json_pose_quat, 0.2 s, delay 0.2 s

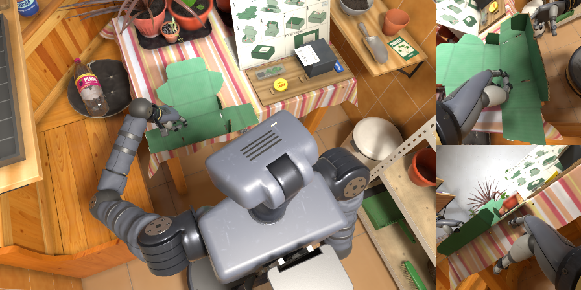R 398 -128 709, 56 82 -9, 79 -51 34, 96, tips 15 -12 123, 24 106 124, 6 106 126, -10 40 66, -21 39 60. L 526 108 782, -5 16 -99, -31 94 17, 0, tips 33 -78 94, 29 -110 121, 6 -40 64, -10 -38 59, -22 -37 55. Base. Camera -84 161 1880, 40 -16 -90, -38 -93 0
{"right": {"position": [0.398, -0.128, 0.709], "rotation": [0.206, -0.581, -0.453, -0.644], "gripper": 0.096, "thumb": [0.015, -0.012, 0.123], "index": [0.024, 0.106, 0.124], "middle": [0.006, 0.106, 0.126], "ring": [-0.010, 0.040, 0.066], "little": [-0.021, 0.039, 0.060]}, "left": {"position": [0.526, 0.108, 0.782], "rotation": [0.012, 0.160, -0.984, -0.084], "gripper": 0.000, "thumb": [0.033, -0.078, 0.094], "index": [0.029, -0.110, 0.121], "middle": [0.006, -0.040, 0.064], "ring": [-0.010, -0.038, 0.059], "little": [-0.022, -0.037, 0.055]}, "base": [0.000, 0.000, 0.000]}

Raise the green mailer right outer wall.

{"right": {"position": [0.406, -0.131, 0.731], "rotation": [0.199, -0.571, -0.477, -0.639], "thumb": [0.015, -0.011, 0.124], "index": [0.024, 0.105, 0.125], "middle": [0.006, 0.105, 0.125], "ring": [-0.009, 0.040, 0.065], "little": [-0.021, 0.039, 0.059]}, "left": {"position": [0.525, 0.111, 0.772], "rotation": [0.016, 0.161, -0.981, -0.105], "index": [0.028, -0.103, 0.123]}}
